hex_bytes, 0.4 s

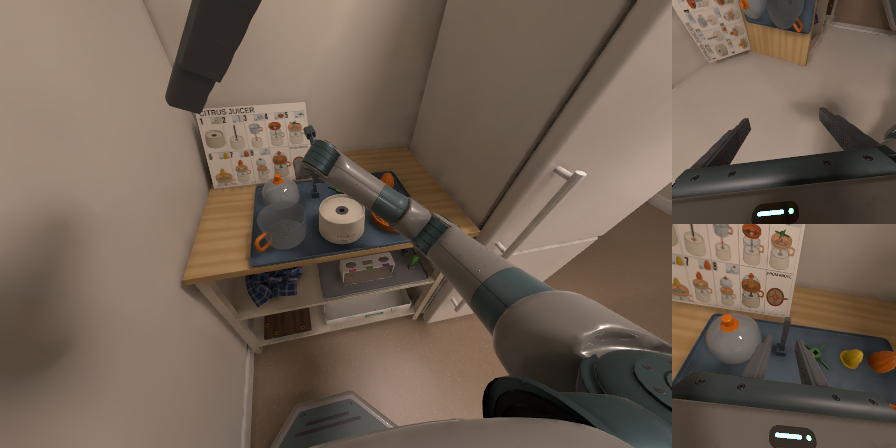R -74 433 664, -15 64 75, 98 0 20, 42. L -136 18 253, -69 68 24, 26 54 -80, 128. Base. Head -12 45. Camera 568, 0 71 70, 100 0 0

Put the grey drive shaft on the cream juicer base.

82880CA26800800800AB5800800800800800800000800800800800800
